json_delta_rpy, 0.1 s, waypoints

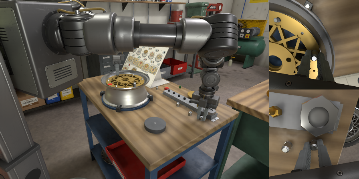R 428 -609 18, 0 0 -100, -16 -99 0, 16. L 510 -81 139, 0 0 -100, 84 55 0, 16. Base. Camera -295 -621 477, 80 42 -43, 46 -89 -1

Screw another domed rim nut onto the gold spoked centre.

{"right": {"position": {"x": 0.3, "y": 0.0, "z": 0.6}, "rotation": {"roll": 0.0, "pitch": -0.1, "yaw": -0.7}, "grip": 0.00}, "left": {"position": {"x": -0.6, "y": 0.0, "z": 0.0}, "rotation": {"roll": -0.1, "pitch": 0.1, "yaw": -54.7}, "grip": 0.00}, "base": {"forward": 0.5, "left": 0.0, "turn_left": 0.0}}
